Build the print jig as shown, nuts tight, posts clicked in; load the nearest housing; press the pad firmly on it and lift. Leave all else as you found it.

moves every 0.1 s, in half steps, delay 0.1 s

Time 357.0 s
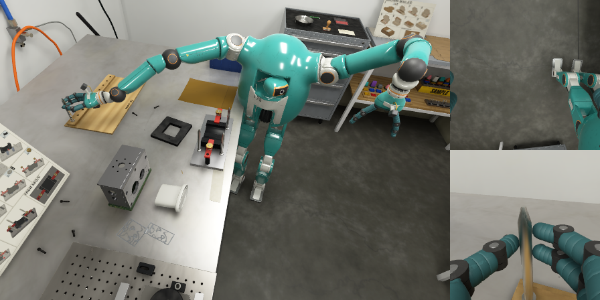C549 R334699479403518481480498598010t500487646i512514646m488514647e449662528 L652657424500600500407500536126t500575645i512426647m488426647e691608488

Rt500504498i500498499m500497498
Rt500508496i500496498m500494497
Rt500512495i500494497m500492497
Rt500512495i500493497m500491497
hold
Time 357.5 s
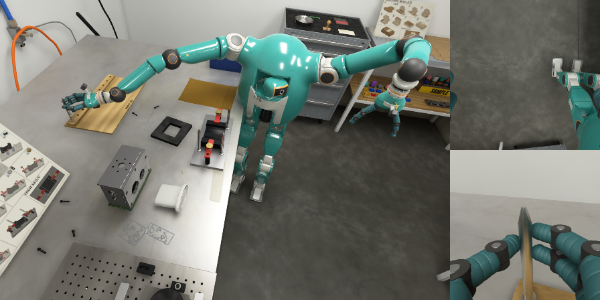C549 R334699479403518481480498598007t500488645i512513646m488513646e449662528 L652657424500600500407500536126t500575645i512426647m488426647e691608488

Ri500492497
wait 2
R500490500
R500480500
R498470501
R500464500
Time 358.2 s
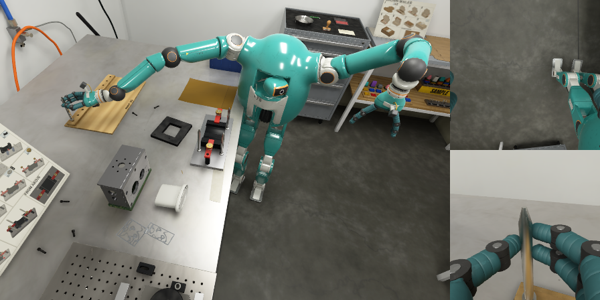C549 R334696479403518481480498598007t500489645i512513646m488513646e449660529 L652657424500600500407500536126t500575645i512426647m488426647e691608488

R500458500
R501460502
R501476502
R500490500
hold
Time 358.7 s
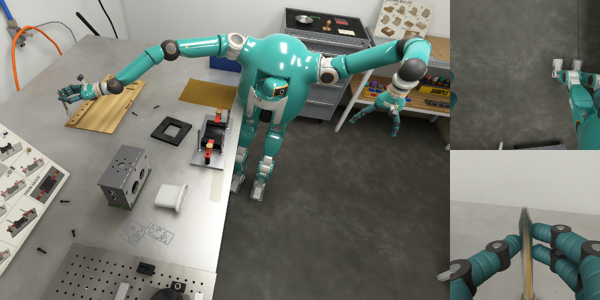C549 R334688480403518481481498598007t500489645i512513646m488513647e448653532 L652657424500600500407500536126t500575645i512426647m488426647e691608488

hold
B499500500
R500500500 B492503500
B479508499
R504496505498500501500 B464513499
R507488510 B453517499
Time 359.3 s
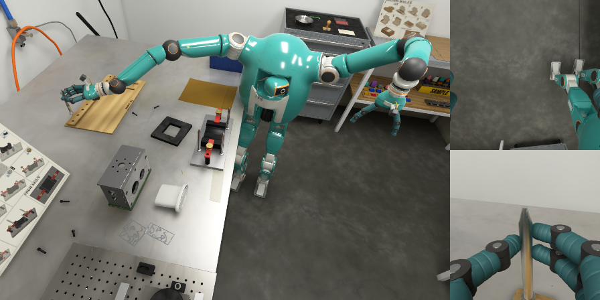C549 R337689483403518481481498598007t500489645i512513646m488513647e450653535 L655657428501600500407501536126t500575645i512426647m488426647e693608491

B448519499
B449519498
B455516498
B466512499
B480507500
